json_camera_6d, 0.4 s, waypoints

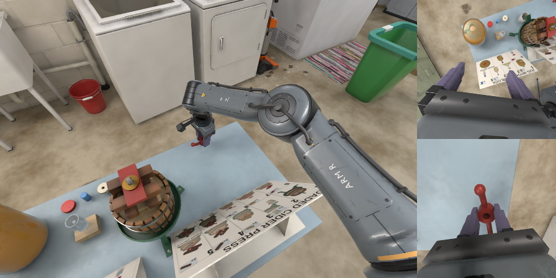R -22 5 806, 0 60 80, -62 -63 47, 34. L -520 122 87, 1 42 91, 100 -1 -1, 94. Base. Head -29 53. Camera 706, 0 -60 -80
{"right": {"position": [-0.022, 0.005, 0.806], "rotation": [-0.781, 0.499, -0.376, -0.625, -0.627, 0.465], "gripper": 0.034}, "left": {"position": [-0.520, 0.122, 0.087], "rotation": [-0.006, -0.910, 0.416, 1.000, -0.010, -0.008], "gripper": 0.094}, "base": [0.000, 0.000, 0.000], "head": [-0.499, 0.925]}

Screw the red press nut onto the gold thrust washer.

{"right": {"position": [-0.083, -0.013, 0.655], "rotation": [-0.707, 0.566, -0.425, -0.708, -0.563, 0.427], "gripper": 0.000}, "left": {"position": [-0.520, 0.122, 0.087], "rotation": [-0.006, -0.909, 0.416, 1.000, -0.010, -0.008], "gripper": 0.094}, "base": [0.000, 0.000, 0.000], "head": [-0.497, 0.925]}
